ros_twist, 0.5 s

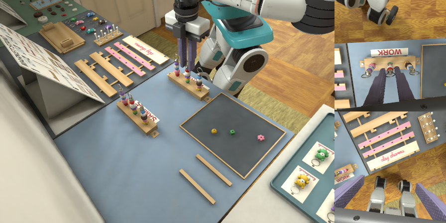R 367 69 262, 0 0 -100, 0 -100 0, 128. L 290 340 102, 0 1 -100, -61 80 1, 23. Base. Camera 423 913 565, -5 -64 -77, -98 18 -8

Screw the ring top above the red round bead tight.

right_twist: {linear: {x: 0.000, y: 0.000, z: 0.000}, angular: {x: 0.00, y: 0.00, z: 0.00}}
right_gripper: {position: 0.128}
left_twist: {linear: {x: 0.000, y: 0.000, z: 0.000}, angular: {x: 0.00, y: 0.00, z: -0.49}}
left_gripper: {position: 0.014}
cmd_vel: {linear: {x: 0.000, y: 0.000}, angular: {z: 0.000}}
